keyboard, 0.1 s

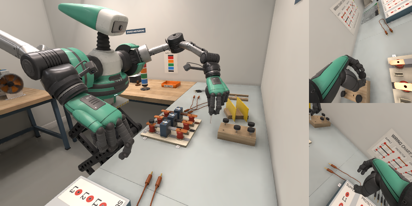R -109 223 309, 0 100 1, 94 0 -33, 40, tips 15 19 124, 24 74 125, 6 74 126, -10 41 66, -22 39 60. L 219 284 620, 0 100 0, -2 0 100, 18, tips 15 -29 124, 24 -63 126, 6 -62 125, -10 -41 58, -22 -41 52. Base. Camera 1216, -2 36 93, 100 6 0

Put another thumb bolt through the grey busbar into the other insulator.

L> a26 r2 s1 x15
